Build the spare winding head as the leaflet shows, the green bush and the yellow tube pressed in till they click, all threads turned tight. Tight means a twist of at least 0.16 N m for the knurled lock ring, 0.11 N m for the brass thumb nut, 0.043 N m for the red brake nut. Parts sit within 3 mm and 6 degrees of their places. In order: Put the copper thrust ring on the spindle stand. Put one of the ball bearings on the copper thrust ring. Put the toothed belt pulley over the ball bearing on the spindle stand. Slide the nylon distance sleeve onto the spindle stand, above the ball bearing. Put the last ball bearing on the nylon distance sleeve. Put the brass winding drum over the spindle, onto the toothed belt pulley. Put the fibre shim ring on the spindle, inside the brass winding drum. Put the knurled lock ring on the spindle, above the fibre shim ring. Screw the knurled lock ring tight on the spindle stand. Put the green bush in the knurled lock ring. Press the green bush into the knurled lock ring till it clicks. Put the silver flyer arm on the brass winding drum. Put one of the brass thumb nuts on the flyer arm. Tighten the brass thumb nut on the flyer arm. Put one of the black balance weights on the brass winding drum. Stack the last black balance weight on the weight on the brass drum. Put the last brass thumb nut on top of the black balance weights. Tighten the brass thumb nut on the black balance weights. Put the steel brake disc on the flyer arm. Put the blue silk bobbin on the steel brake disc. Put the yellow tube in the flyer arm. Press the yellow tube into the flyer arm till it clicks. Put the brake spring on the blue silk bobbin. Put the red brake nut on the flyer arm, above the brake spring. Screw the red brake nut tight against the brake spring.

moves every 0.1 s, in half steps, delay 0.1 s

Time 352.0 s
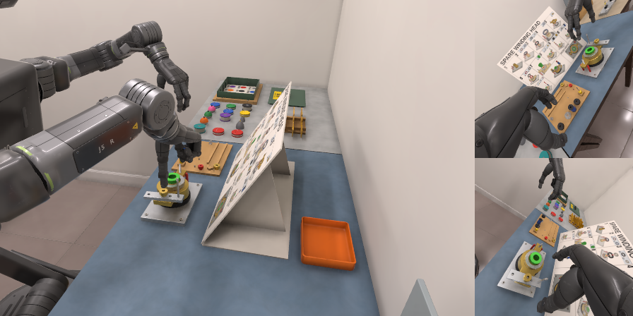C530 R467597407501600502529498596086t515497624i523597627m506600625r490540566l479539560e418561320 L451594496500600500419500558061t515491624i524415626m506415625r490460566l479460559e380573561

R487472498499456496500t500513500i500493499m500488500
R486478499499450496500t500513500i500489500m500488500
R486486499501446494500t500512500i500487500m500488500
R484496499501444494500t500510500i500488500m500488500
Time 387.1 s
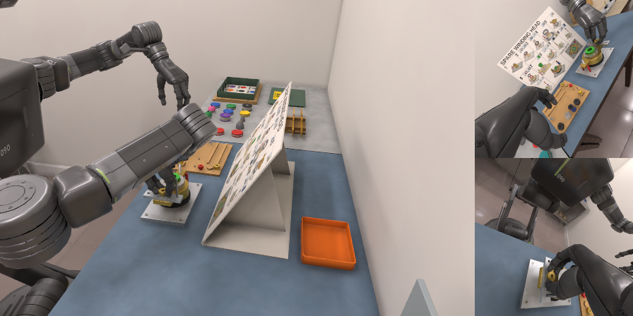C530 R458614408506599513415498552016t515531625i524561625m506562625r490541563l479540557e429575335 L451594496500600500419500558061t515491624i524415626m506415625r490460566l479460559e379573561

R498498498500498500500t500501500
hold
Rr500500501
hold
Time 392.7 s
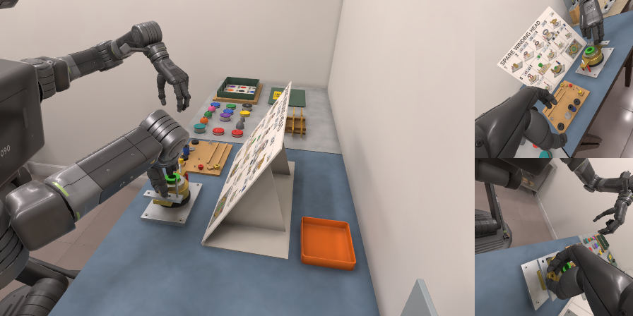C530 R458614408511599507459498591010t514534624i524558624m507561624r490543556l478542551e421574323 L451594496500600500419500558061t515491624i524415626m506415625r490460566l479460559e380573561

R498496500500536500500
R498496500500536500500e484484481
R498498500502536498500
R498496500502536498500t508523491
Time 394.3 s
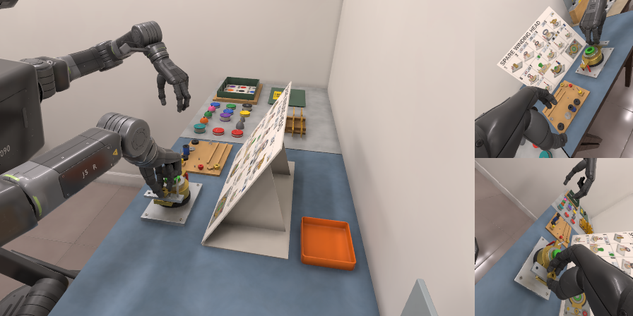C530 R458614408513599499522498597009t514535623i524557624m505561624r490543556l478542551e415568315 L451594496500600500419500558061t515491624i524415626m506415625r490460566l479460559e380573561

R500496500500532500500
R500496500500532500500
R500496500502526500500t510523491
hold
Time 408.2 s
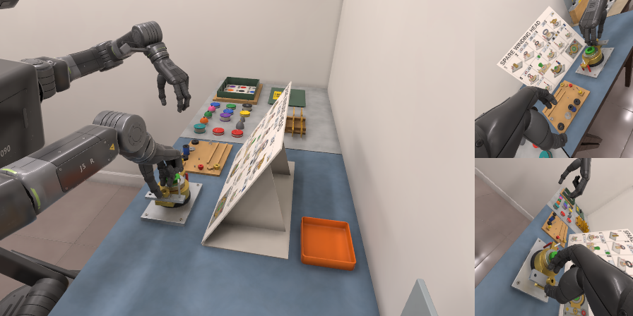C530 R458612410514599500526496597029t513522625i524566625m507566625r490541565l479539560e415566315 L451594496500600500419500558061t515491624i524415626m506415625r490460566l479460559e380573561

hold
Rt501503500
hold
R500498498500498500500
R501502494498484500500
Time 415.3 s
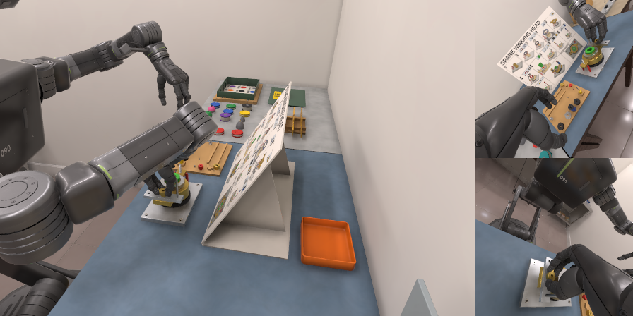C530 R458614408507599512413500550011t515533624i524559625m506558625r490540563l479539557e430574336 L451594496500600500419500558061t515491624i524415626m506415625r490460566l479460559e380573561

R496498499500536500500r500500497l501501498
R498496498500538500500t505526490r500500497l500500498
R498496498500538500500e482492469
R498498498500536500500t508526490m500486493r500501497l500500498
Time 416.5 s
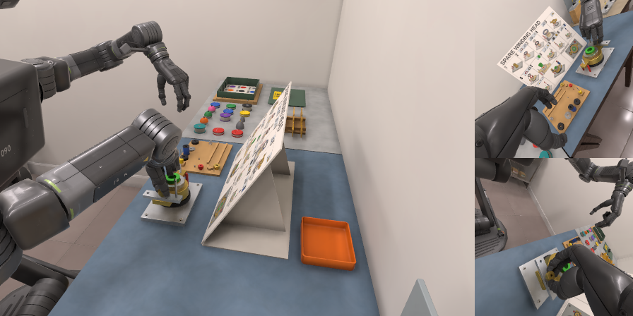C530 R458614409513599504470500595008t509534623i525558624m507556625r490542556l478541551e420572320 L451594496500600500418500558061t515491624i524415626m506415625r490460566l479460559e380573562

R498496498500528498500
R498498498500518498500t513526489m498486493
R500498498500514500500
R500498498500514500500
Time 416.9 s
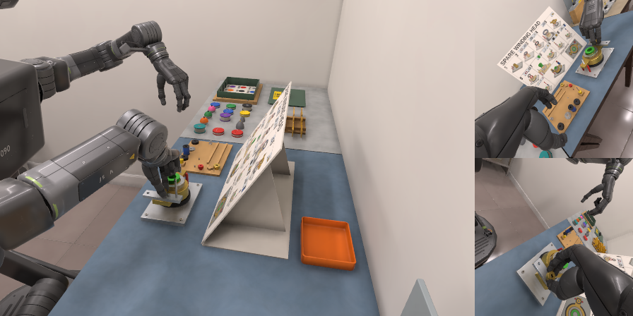C530 R458614408514599501489500599010t512534624i524558625m507558625r490543556l478541551e418570318 L451594496500600500419500558061t515491624i524415626m506415625r490460566l479460559e380573561

R500498498500514500500
R500498498500512498500t513526489
R500498498500512498500
R498498498500514500500
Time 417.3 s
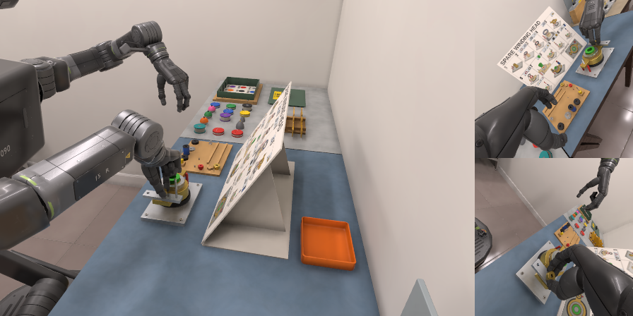C530 R458614409514599500498500600010t512534624i524559625m507558625r490543556l478541551e417569317 L451594496500600500419500558061t515491624i524415626m506415625r490460566l479460559e380573561

R494498499500514502500i497485494m499491496
R492498499500512500500i497484493m499495497
R492498499500512500500
R492498499500514500500
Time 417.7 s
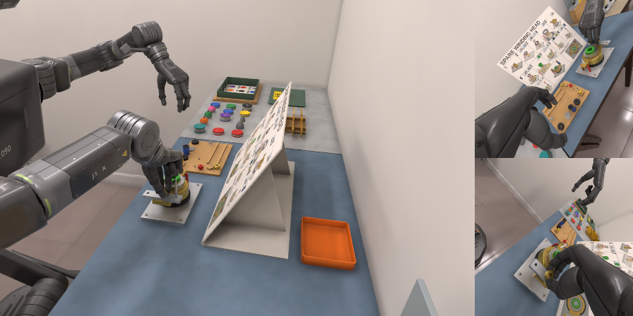C530 R459614408514599499507500600007t515534624i525560625m506553623r490543556l478541551e416568316 L451594496500600500419500558061t515491624i524415626m506415625r490460566l479460559e380573561

R492498501500522500500e495484497
R492498501500528500500e495480497
R492498501500520500500t513525489i495484493m500495498
hold
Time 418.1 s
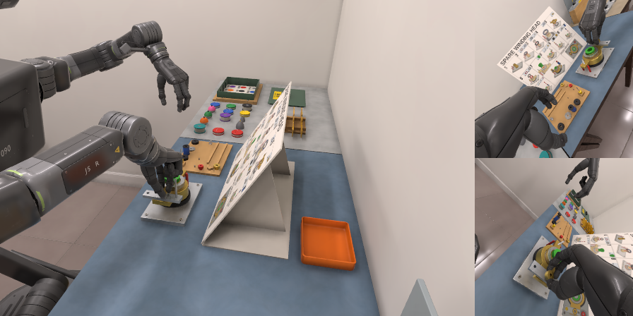C530 R459614408514599497521500598007t513535623i525559625m505553623r490543556l478541551e415566316 L451594496500600500419500558061t515491624i524415626m506415625r490460566l479460559e380573562

R494496501500502500500
hold
hold
R498498498500500500500
hold
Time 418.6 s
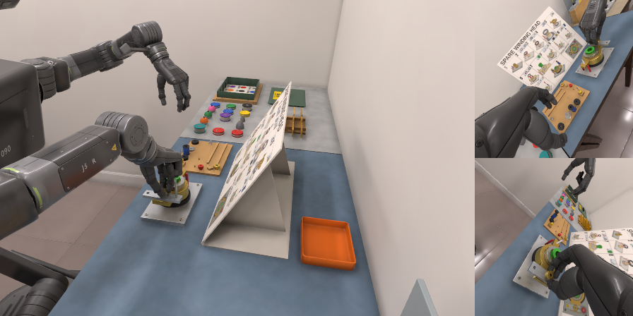C530 R459614408514599497525500597007t512535623i523560625m506553623r490543556l478541551e415565315 L451594496500600500418500558061t515491624i524415626m506415625r490460566l479460559e380573561

hold
Rt514525489i498482493m500497499
Rt512523490i499483494m500496498
hold
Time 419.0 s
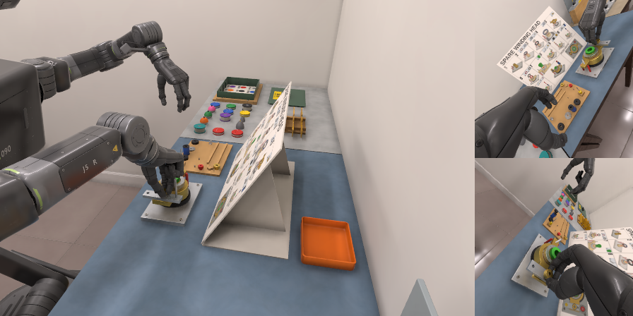C530 R460614408515599497525500597004t516536623i522561625m505549621r490543556l478541551e415565315 L451594496500600500419500558061t515491624i524415626m506415625r490460566l479460559e380573561

hold
Rt506514495i499488496m500501500
Rt501502499i499498499
Rt500499500i499501500m500502501
Rt501499500i499501500m500503501
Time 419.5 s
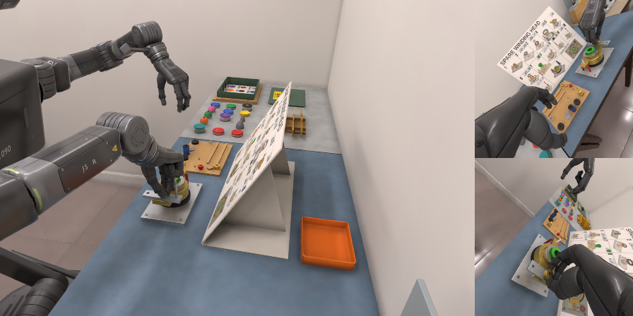C530 R459614408515599497525500597006t515534623i523563625m505547620r490543556l478541551e415565315 L451594496500600500419500558061t515491624i524415626m506415625r490460566l479460559e380573562

Rt502499500i500502500m500503501
Rt502498500i500502500m500504501
Rt501495500i501505500m500514503r500499502l500499501
Rt501495501m501519505r500499504l500499503
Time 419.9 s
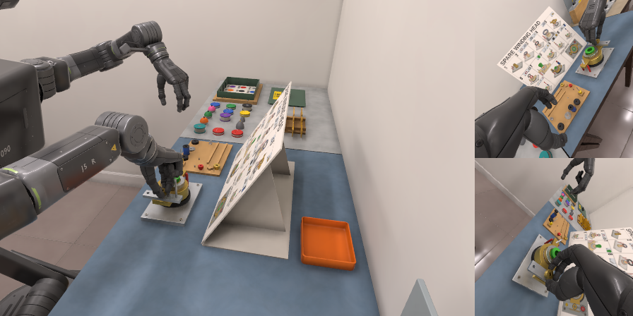C530 R459613408514599497525500597010t516532624i522566626m505548620r490543556l478541551e415565315 L451594496500600500419500558061t515491624i524415626m506415625r490460566l479460559e380573561

Rt500497501i501501500m501522506r500497505l501497504
Ri501498500m501511503r500499506l501499505
Rt499500500i500497500m500501501r500500504
Ri500498500m500496500r500500504l500500502
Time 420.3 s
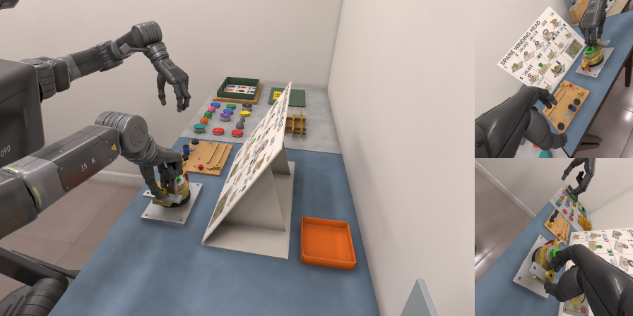C530 R459614408514599496525500597026t516528625i524567626m506569625r490540562l479539556e415565316 L451594496500600500418500558061t515491624i524415626m506415625r490460566l479460559e380573561

Rr500500502l500500502
Rr500500502
Rr500500501l501500502
hold
Lt500502500i499498500m500503499
Lt500507501i497492501m499517492
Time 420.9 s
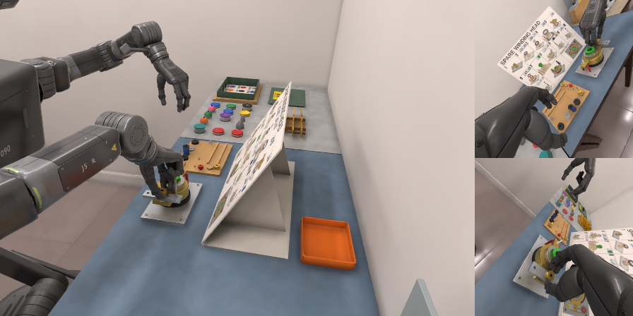C530 R459614408514599496525500597023t515528624i524566626m506566625r490540566l479539559e415565316 L451594496500600500419500558061t515491624i524415626m506415625r490460566l479460559e380573561

Lt500515500i494485500m499532476
Lt499517499i493484498m500534462
Lt500513498i494489497m500521461
Li498495498m501508479
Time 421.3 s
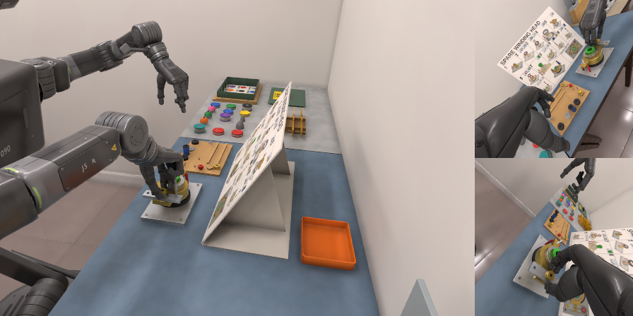C530 R459614408514599496525500597023t515528624i524566626m506566625r490540566l479539559e415565316 L451594496500600500419500558066t515506625i519399626m505448600r490460566l479460559e380573561

Li499498499m501502493
Lm500500496
Lm500500496
hold
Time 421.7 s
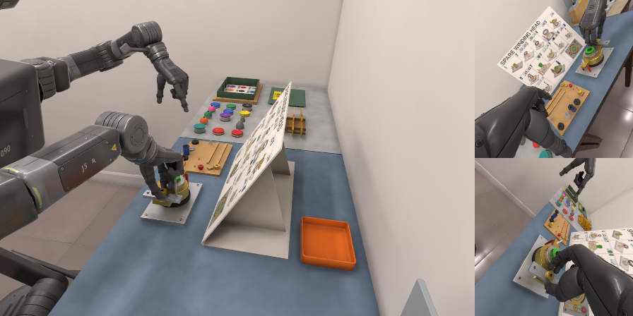C530 R459614408514599496525500597023t515528624i524566626m506566625r490540566l479539559e415565316 L451594496500600500419500558071t515512623i516394623m506456577r490460566l479460559e380573561

hold
hold
R498496498 L499496496i500502501
R496484501 L502486491500502500500t500495501i500513502
R494466501500502502500 L507478482500506500500t500489501i500518498
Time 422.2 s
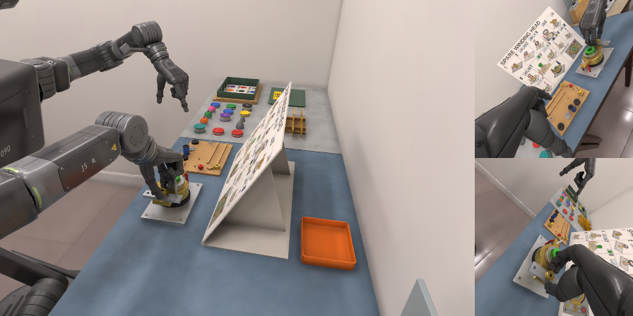C530 R458613408514599496525500597023t515528624i524566626m506566625r490540566l479539559e415565316 L451594496500600500419500558071t515512623i516396624m506456575r490460566l479460559e380573561

R496446499 L516496465500514500500t500488501i500514496
R496436491500504500500 L525526451500520500500t500490499i500510488
R494436467500512502500 L530562444500522500500t500490493i501511485
R491446439501522504500 L529588446500522500500t500488486i501510489
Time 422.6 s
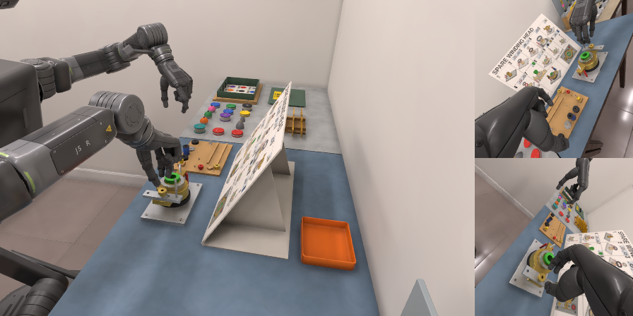C530 R458603408513599496527500596023t515528624i524566626m506566625r490540566l479539559e415562316 L455596488500600500425500566045t515497624i516418616m506456575r490460566l479460559e387574559

R489464419503530506500e442488450 L522600453500518498500t500489484i500503494
R487480409503534506500 L517600462500514498500t501490489i500502499
R485488407503534506500 L513588471500510498500t499500500i500503499
R485492409503534506500 L509572480500508498500t499500503i501506499m500500497r500499498l500500499
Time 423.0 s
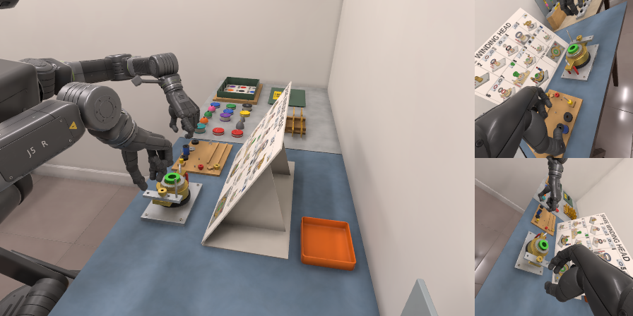C530 R455596391509600496547500588023t515528624i524566626m506566625r490540566l479539559e403559306 L460616479500600500434500575027t516483608i516425608m506456575r490460566l479460559e394582555

R488492411503536508500 L504552489t500498498i500502500m500500499r500499500l500501500
R487492409503536508500 L501534494500502500500t501498496
R488490411503534506500 L500516498t501499497m500500501r500500501l500500501
R486492415503532506500 Lt500498499m500500501
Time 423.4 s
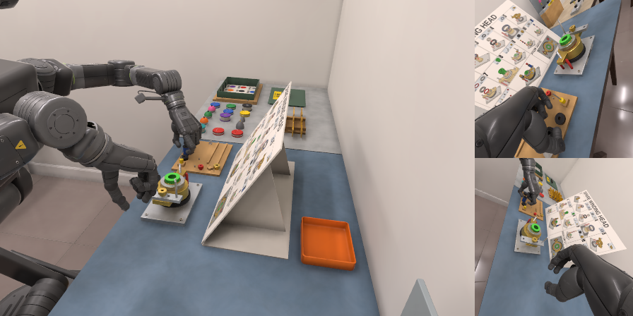C530 R453595372503600497568500573023t515528624i524566626m506566625r490540566l479539559e389563297 L461626477500600500436500577025t516482607i517428607m506456573r490459566l479461559e395586554

R488492427503528504500 Lt500497499i500502499m501500500r500500499l500500499
R491492441503522504500 Lt500498500i500499500m500500501r500501500l501500500
R494494458500516502500 Ll500500501
R495496472500510502500 Ll500500501
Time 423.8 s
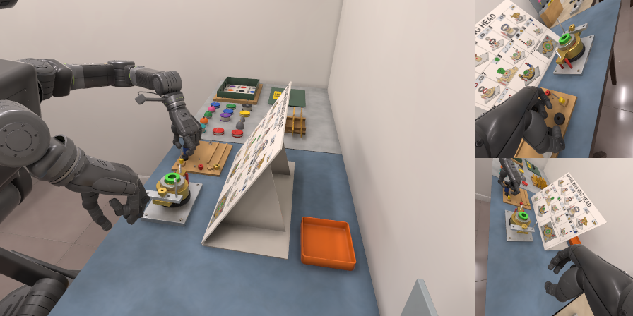C530 R450594358500600500580500560023t515528624i524566626m506566625r490540566l479539559e377566293 L461627477500600500436500577023t516480606i517428607m506456574r490460566l479461559e395587554

R495496487500506500500
R497498496500502500500 L498498500
hold
hold
hold
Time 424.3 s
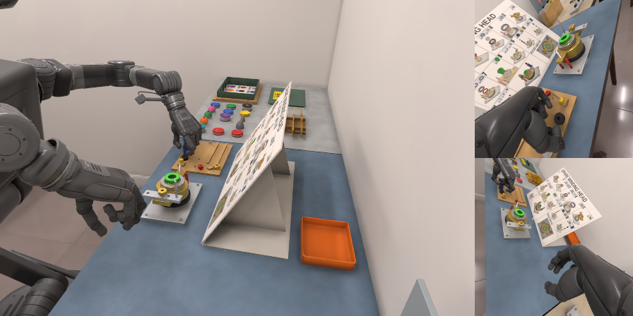C530 R450594355500600500582500557023t515528624i524566626m506566625r490540566l479539559e374567292 L461627477500600500436500577023t516480607i517427607m506456575r490460566l479461560e395587554

hold
R498496502
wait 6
L498504500
L498510500e498496502
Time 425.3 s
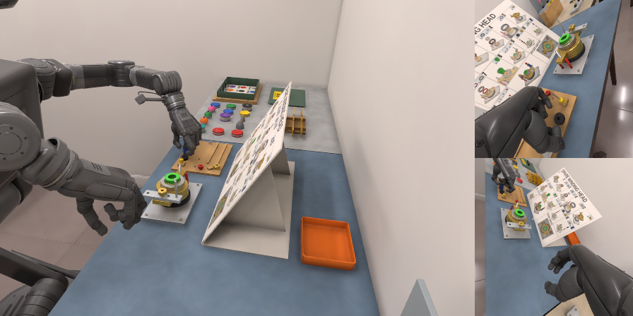C530 R450593356500600500582500557023t515528624i524566626m506566625r490540566l479539559e375567292 L461627477500600500436500577023t516480607i517427607m506456575r490460566l479461560e395587554

L498518500
L498518500
L498516500
L498508500
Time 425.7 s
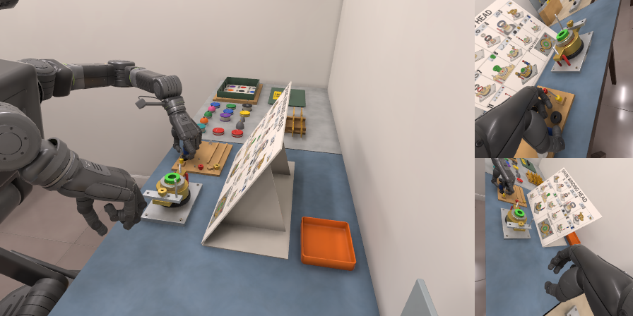C530 R450593356500600500582500557023t515528624i524566626m506566625r490540566l479539559e375567292 L461631477500600500436500577023t516480607i517427607m506456575r490460566l479461560e395587554

L498504500
L498504500
L498506500
L498506500
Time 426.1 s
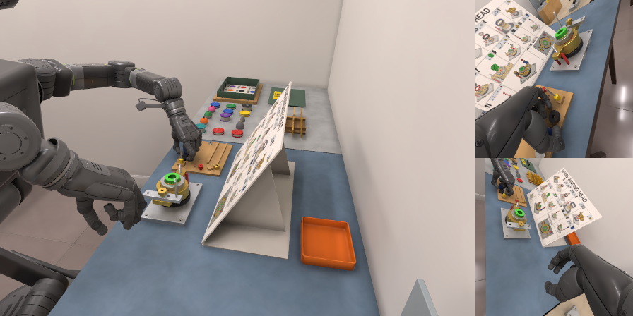C530 R450593356500600500582500557023t515528624i524566626m506566625r490540566l479539559e375567292 L461632477500600500436500577023t516480607i517427607m506456575r490460566l479461560e394588554

L498506500
L498504500
hold
hold
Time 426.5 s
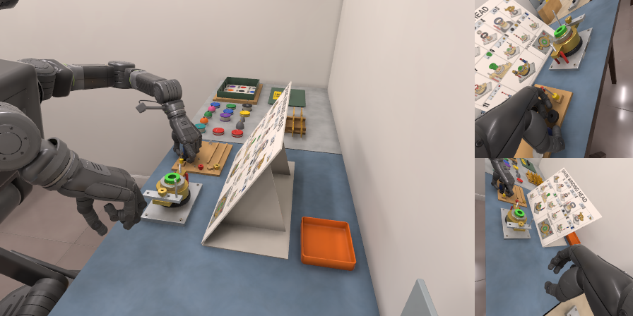C530 R450593356500600500582500557023t515528624i524566626m506566625r490540566l479539559e375567292 L461633477500600500436500577023t516480607i517427607m506456575r490460566l479461560e394588554

Lt501495500i500505501
L498500500
hold
Lt500498500i500505500
Li501505500
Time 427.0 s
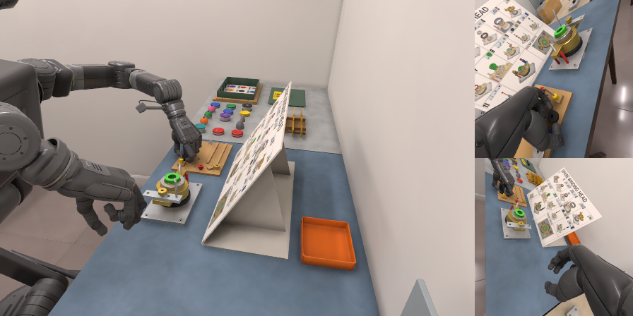C530 R450593356500600500582500557023t515528624i524566626m506566625r490540566l479539559e375567292 L461633477500600500436500577016t517475607i517431608m506456575r490460566l479461560e394588554

Lt500498500i500505500
Lt501497499i501505500
Lt501496500i501505501
Lt500500499i500501499m500500499l500500499
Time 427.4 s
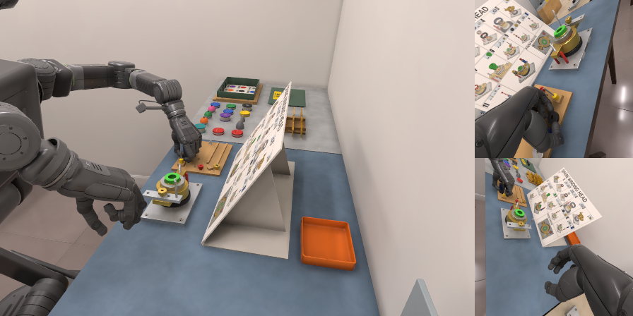C530 R450593356500600500582500557023t515528624i524566626m506566625r490540566l479539559e375567292 L461633477500600500436500577011t517473607i518436608m506457575r490460566l479461560e394588554

L498502502t500498498i500503498m500500497r500500497l500500497
Lt500497498l501500497
Lt500496499m500500497r500500497
Li501504499m500500497r500500497l501499497
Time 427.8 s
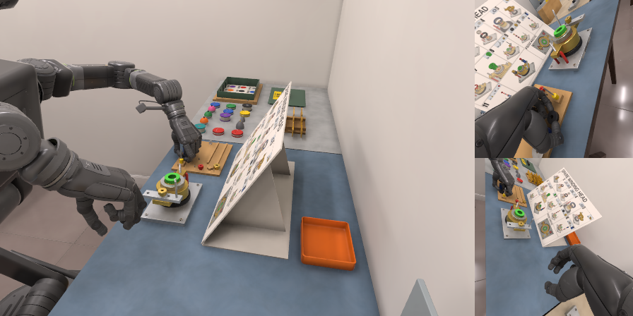C530 R450593356500600500582500557023t515528624i524566626m506566625r490540566l479539559e375567292 L461633477500600500436500577010t517472606i518436607m506456572r490460564l479461557e394588554

Lm500500497r500500497
L500500500m500500497r500500497l500500498
Lm500500497l500500498
Lm500500497r499499498
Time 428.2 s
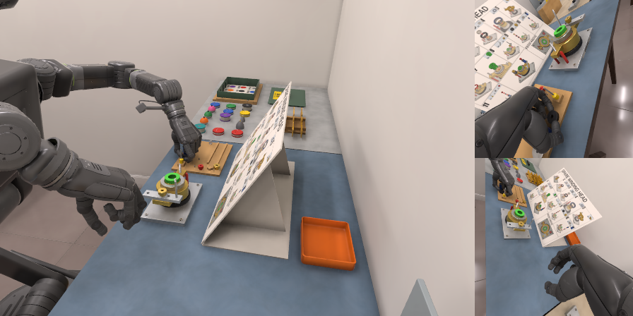C530 R450593356500600500582500557023t515528624i524566626m506566625r490540566l479539559e375567292 L461633477500600500436500577010t518471606i518436607m506456568r491460560l479460554e394588554

L498498500
L498494500m500499498l500499499
L500490500
L500480500r500499499l500499499
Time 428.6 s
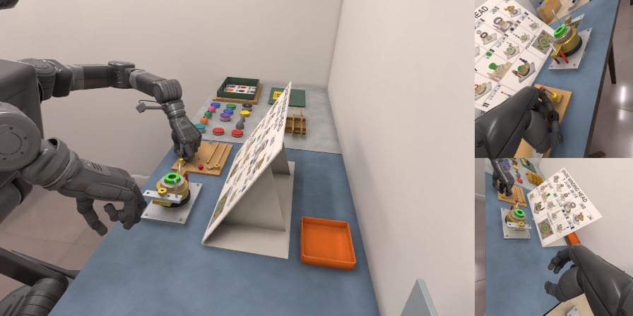C530 R450593356500600500582500557023t515528624i524566626m506566625r490540566l479539559e375567292 L461633477500600500436500577010t517471606i518436607m506456565r490460559l479459553e394588554

L498472498500498500500
R498498500 L497462496500494500500
L497456496500488498500r500498499
L497450492500484498500
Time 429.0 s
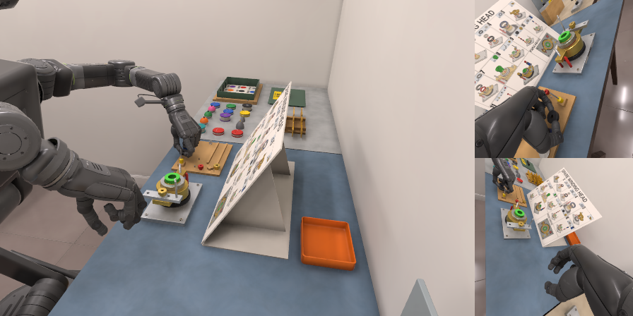C530 R450593356500600500582500557023t515528624i524566626m506566625r490540566l479539559e375567292 L461627476500600500434500575010t517471607i518436607m506455565r490459558l478459552e395587554

L496444489500482500500
L497440472500486500500
L500444457
L505452438500506500500
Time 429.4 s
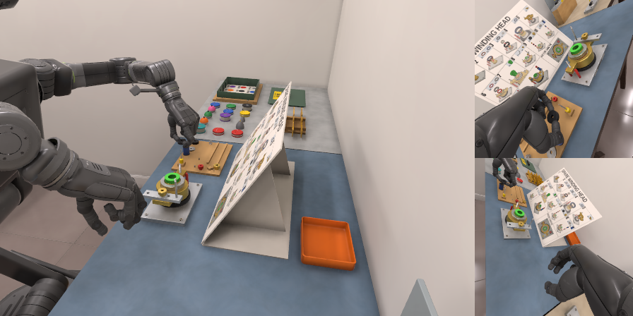C530 R450593356500600500582500557023t515528624i524566626m506566625r490540566l479539559e375567292 L461616472501600500426500567010t517471607i518436607m506455565r490457557l478459552e398584553

L510458425500516500500
L511470419500524500500e567490447
L510482421500526500500e560492448
L507490426500520500500
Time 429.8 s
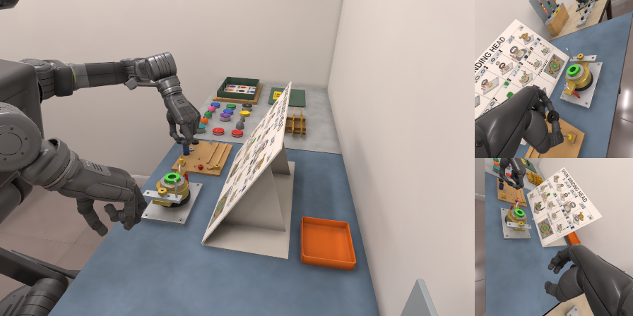C530 R450594356500600500582500557023t515528624i524566626m506566625r490540566l479539559e375567292 L463609457500600500435500576010t517471607i518436607m506455565r490457557l478459552e410582544

L506494432500512500500
L506498442500506500500
L505502448498504498500
R498498502 L503508459498502498500
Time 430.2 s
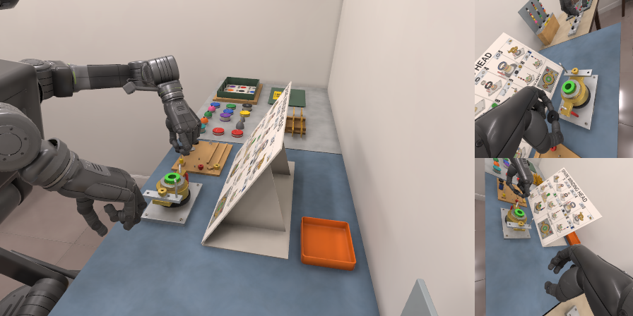C530 R450594355500600500582500557023t515528624i524566626m506566625r490540566l479539559e375567292 L464608443500600501441499581010t517471607i518436607m506455565r490457557l478459552e420582533

L500514469500502500500
L501516482
L499514492
L498508498498500498500
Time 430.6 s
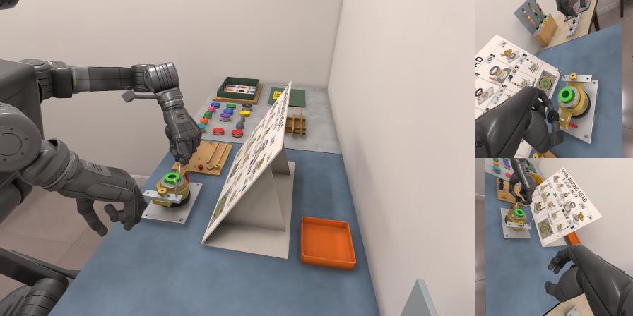C530 R450594355500600500582500557023t515528624i524566626m506566625r490540566l479539559e375567292 L465612437500600501442499582010t517471607i518436607m506455565r490457557l478459552e424583528

hold
hold
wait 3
L499498504
hold
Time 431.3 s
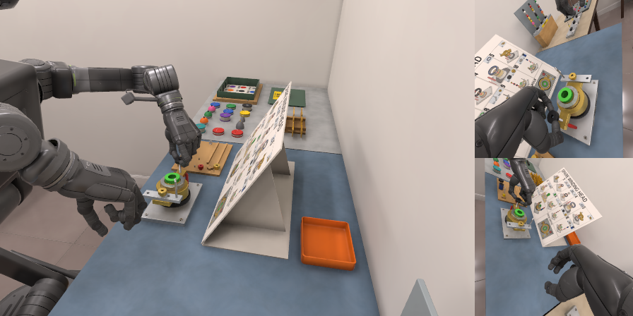C530 R450594355500600500582500557023t515528624i524566626m506566625r490540566l479539559e375567292 L465612437501600500442500582010t517471607i518436607m506455565r490457557l478459552e423584528

hold
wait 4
L496498503
L496500501
L496504501
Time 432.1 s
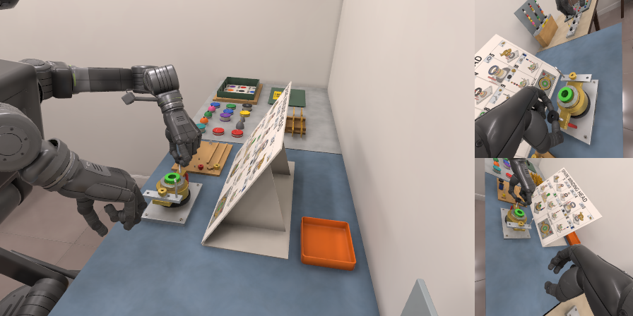C530 R450594355500600500582500557023t515528624i524566626m506566625r490540566l479539559e375567292 L465613437501600500442500582010t517471607i518436607m506455565r490457557l478459552e423584528

L496506501
L496508501
L498508500
L498510502
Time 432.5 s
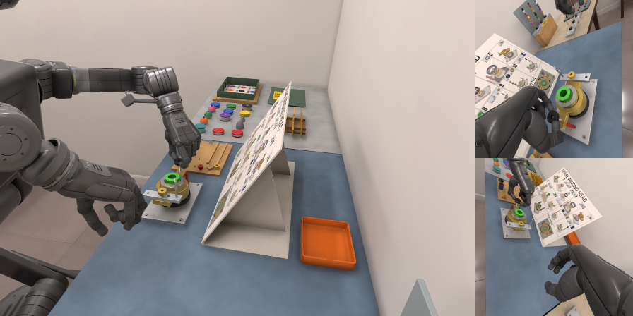C530 R450594355500600500582500557023t515528624i524566626m506566625r490540566l479539559e375567292 L464614437501600500442501582010t517471607i518436607m506455565r490457557l478459552e423585528

L498510502
L498510502
L498508502
L498508502
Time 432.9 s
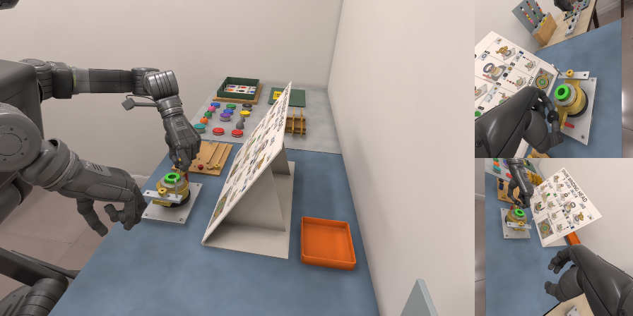C530 R450594356500600500582500557023t515528624i524566626m506566625r490540566l479539559e375567292 L464616437501600500442500582010t517471606i518436607m506455565r490457557l478459552e423586528

L498508502
L496508501
L496508501
L498508502
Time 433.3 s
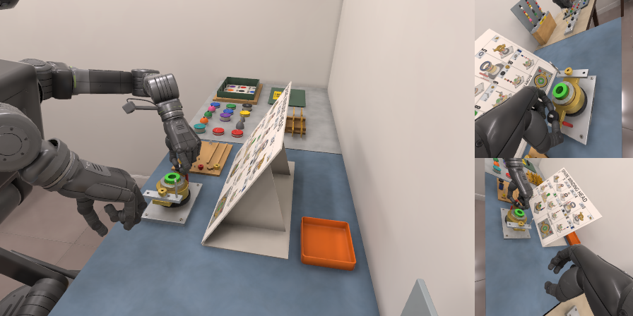C530 R450594356500600500582500557023t515528624i524566626m506566625r490540566l479539559e375567292 L464619437501600500442500582010t517471606i518436607m506455565r490457557l478459552e422587528

L498510502
L498506502
hold
L498498502
